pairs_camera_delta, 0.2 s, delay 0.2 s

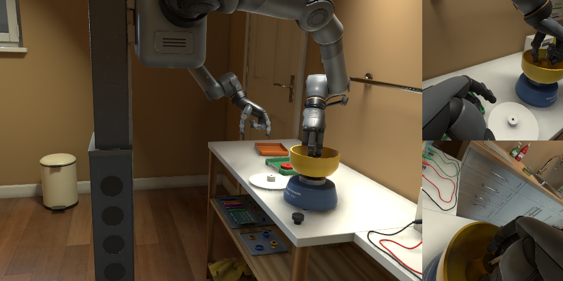R 322 37 1180, -3 97 26, -31 24 -92, 37, tips 17 20 124, 26 73 125, 6 73 125, -13 41 61. L 160 -31 1394, -6 95 -31, -99 -9 -7, 51, tips 17 0 124, 28 -92 125, 6 -44 75, -13 -41 66. Base. Camera 1248, 3 -97 -25

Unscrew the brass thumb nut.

R: position x=-1 y=+1 z=+0 rotation rx=-1.5 ry=+48.0 rz=+12.8 grip=-1 thumb thumb_x=+0 thumb_y=+1 thumb_z=+0 index index_x=+0 index_y=+1 index_z=+0 middle middle_x=+0 middle_y=+1 middle_z=+0 ring ring_x=+0 ring_y=+0 ring_z=+5 | L: position x=+0 y=+0 z=+0 thumb thumb_x=+0 thumb_y=+0 thumb_z=+0 index index_x=+1 index_y=+0 index_z=+0 middle middle_x=+0 middle_y=+0 middle_z=+0 ring ring_x=+0 ring_y=+0 ring_z=+0 | base forward=+0 left=+0 turn_left=+0.0
